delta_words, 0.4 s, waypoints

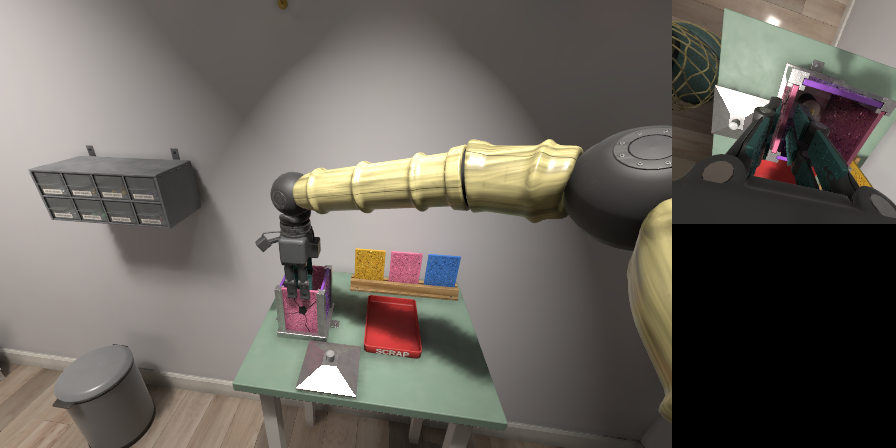R -83 435 546, 1 100 0, 15 0 99, 18. Base. Camera 589, 0 44 90, 100 0 0

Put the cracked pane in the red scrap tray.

R down 9 near 1 tipaway 0 close 18 B500500500
